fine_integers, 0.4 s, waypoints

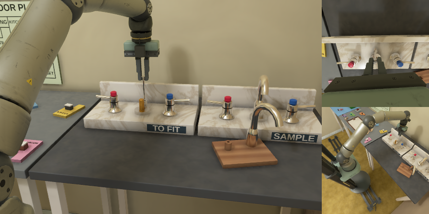R 707 -73 155, 0 0 -100, 9 -100 0, 12. Base. Camera -247 -346 460, 90 20 -39, 21 -98 -3
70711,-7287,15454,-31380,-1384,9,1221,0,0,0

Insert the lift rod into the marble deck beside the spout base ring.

70688,-7324,14374,-31380,-1384,13,34,1,14,0
